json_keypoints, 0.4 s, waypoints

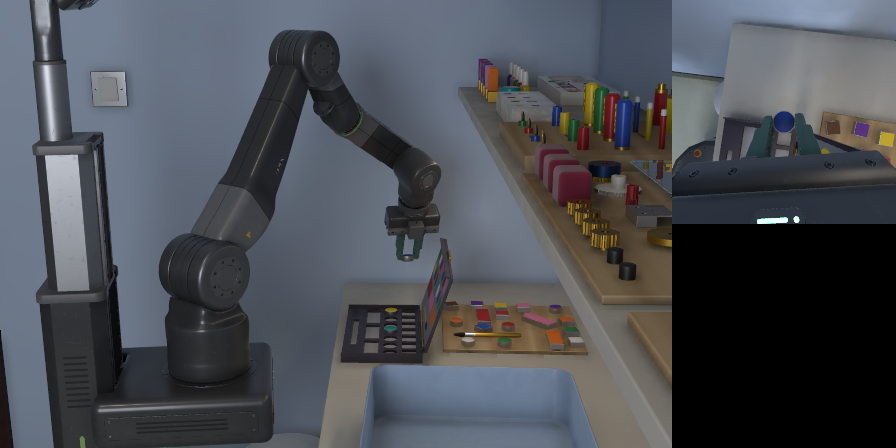R 477 425 139, -3 43 -90, 100 8 0, 26. Base. Camera 182 -1568 731, 7 97 -25, 100 -7 -2
{"arm": {"points": [480.6, 373.7, 246.9, 453.6, 423.4, 138.5, 499.8, 427.2, 138.6]}, "base": [0.0, 0.0, 0.000]}

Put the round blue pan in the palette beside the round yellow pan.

{"arm": {"points": [430.3, 305.5, 184.8, 426.3, 367.1, 81.3, 446.5, 365.2, 81.4]}, "base": [-0.2, 0.0, 0.000]}
